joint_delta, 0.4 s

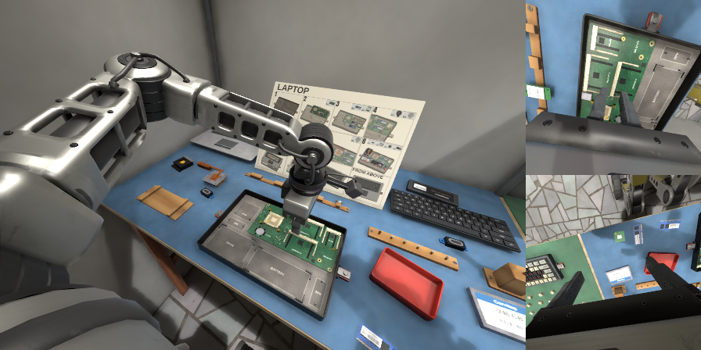R joints 99 78 -73 132 -70 107 -123, 290 -291 195, 0 0 -100, 0 100 0, 110. L joints 102 32 -110 110 -85 74 -14, 397 102 54, 0 0 -100, -100 0 0, 22. Torso joints 301. Base. Head 29 39. Camera 115 42 423, 68 38 -63, 48 -87 0

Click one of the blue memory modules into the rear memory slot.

L502501502501504504499500 E498500
